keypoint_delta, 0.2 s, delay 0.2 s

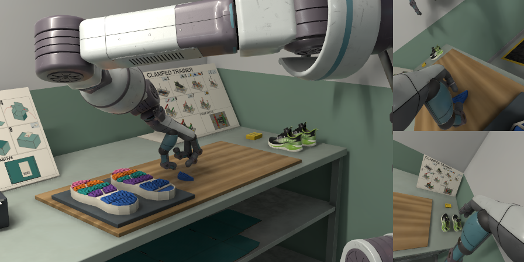R 388 206 1729, 0 100 0, -31 0 95, 119, tips 21 -14 152, 30 130 154, 6 130 155. L -46 489 1508, 0 100 -1, -81 0 -58, 18, tips 24 -32 133, 26 -85 136, 9 -54 93. Base. Camera 539, 0 24 97, 100 0 0

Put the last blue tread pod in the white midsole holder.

R501499499499500499499500499 L508511515493499503505499500t500500500i500500500m500500500 B500500500
